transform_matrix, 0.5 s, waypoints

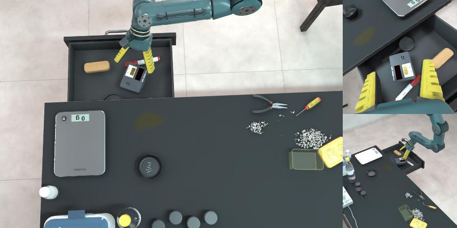R 91 -254 119, 55 -22 -81, -37 -93 0, 92. Base. Camera 555 -144 1339, -23 1 -97, 4 100 0
matrix: 0.750 -0.375 0.545 0.091 -0.301 -0.927 -0.223 -0.254 0.589 0.003 -0.808 0.119; gripper: 0.092
base: 0.000 0.000 0.000

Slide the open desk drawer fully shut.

matrix: 0.753 -0.371 0.544 0.085 -0.301 -0.928 -0.218 -0.252 0.586 0.001 -0.811 0.128
